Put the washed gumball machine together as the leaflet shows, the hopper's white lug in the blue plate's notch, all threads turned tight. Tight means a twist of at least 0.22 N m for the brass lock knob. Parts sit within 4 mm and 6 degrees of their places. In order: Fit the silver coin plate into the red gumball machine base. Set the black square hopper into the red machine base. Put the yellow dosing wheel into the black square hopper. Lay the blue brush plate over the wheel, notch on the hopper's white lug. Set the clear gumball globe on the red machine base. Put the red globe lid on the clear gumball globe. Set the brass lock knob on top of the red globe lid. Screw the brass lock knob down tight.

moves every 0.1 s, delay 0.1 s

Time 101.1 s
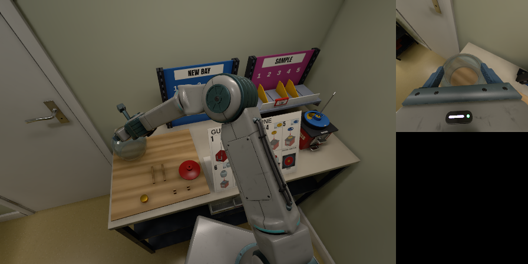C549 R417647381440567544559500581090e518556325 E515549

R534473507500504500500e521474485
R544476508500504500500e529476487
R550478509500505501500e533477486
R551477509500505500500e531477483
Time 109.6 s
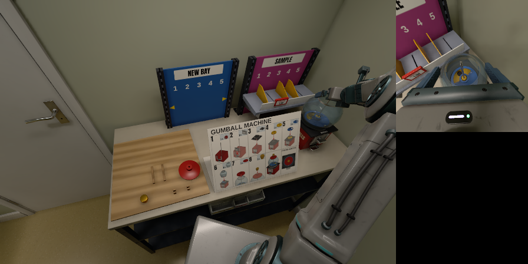C549 R647621408520566572596500473110e585542304 E515549

R487476480500500501500
R474484486499500504500
R459493493499500507500
R447497496499500508500
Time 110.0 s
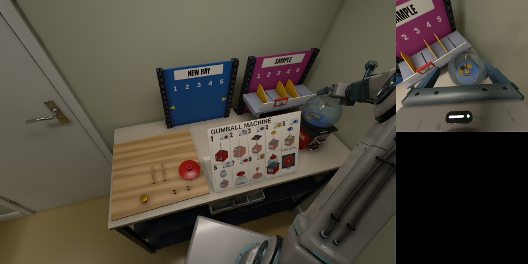C549 R637614402517568571596505473110e577535298 E515549

R442498495498500508460
R442498492498500508460
R443499489499500507460
R445499486501502505500
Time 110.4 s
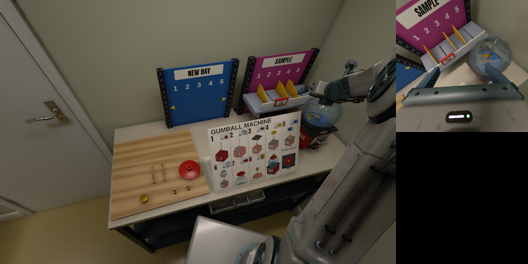C549 R613613398510570570595514472110e566529291 E515549

R445498483503505502500
R446498482503507500500
R450498481503507499464
R460499484503506499500
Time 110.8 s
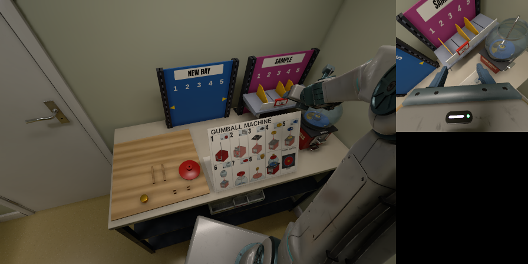C549 R591612391515567572592517465056e557523279 E515549

R469500486502505499500e496495479
R473501488502503499500e499496483
R471501486502504499500e493496484
R459499483503505499500
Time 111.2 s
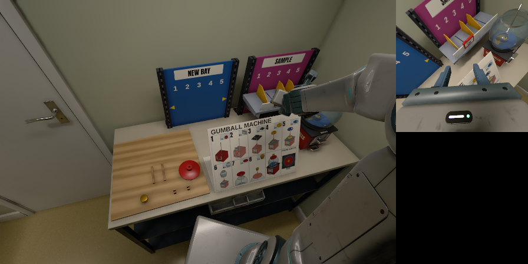C549 R579612385521564573590517460054e554521272 E515549

R451499479503506499500
R448499478503506499500
R449499477503507499500
R449500477503507499500
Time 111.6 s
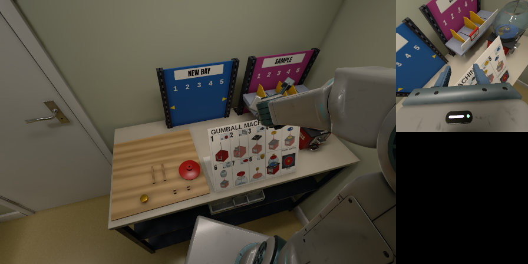C549 R558611376529561574586517452054e545520264 E515549

R448499477503507498500
R449499478503506498500
R449500478503507499500
R449502478503507499500
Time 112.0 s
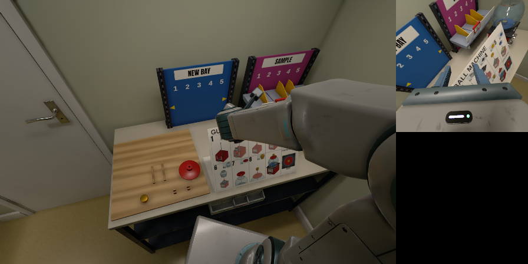C549 R537610366538556574581518445054e542520261 E515549

R449506479504507499500
R451513480504508499500
R453520481502506498500
R456529484499500498500
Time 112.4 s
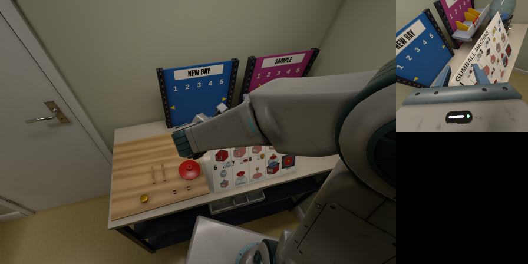C549 R516615357546552572576519438054e541523279 E515549

R459537486496494498500
R464544489493489498500
R470549493492487498500e486526550
R476553496492487498500e486530549
